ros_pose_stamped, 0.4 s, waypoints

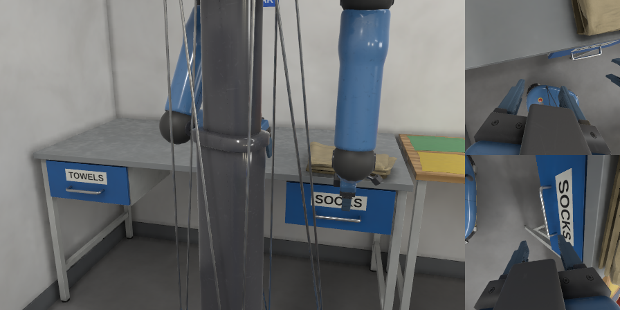R 426 -57 747, 44 20 -87, 80 36 48, 61. L 310 224 892, 38 0 -93, 5 -100 2, 70. Base. Camera -849 -611 1319, 74 61 -30, 64 -77 0
right_pose: {position: {x: 0.4256, y: -0.0573, z: 0.7465}, orientation: {x: 0.524, y: 0.814, z: 0.211, w: 0.135}}
right_gripper: {position: 0.0606}
left_pose: {position: {x: 0.3099, y: 0.2236, z: 0.8924}, orientation: {x: 0.981, y: 0.025, z: 0.192, w: 0.003}}
left_gripper: {position: 0.0704}
base: {forward: 0.0000, left: 0.0000, turn_left: 0.000}

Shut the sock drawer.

right_pose: {position: {x: 0.3922, y: -0.0873, z: 0.7964}, orientation: {x: 0.526, y: 0.818, z: 0.197, w: 0.125}}
right_gripper: {position: 0.0696}
left_pose: {position: {x: 0.3097, y: 0.2236, z: 0.8927}, orientation: {x: 0.981, y: 0.025, z: 0.192, w: 0.003}}
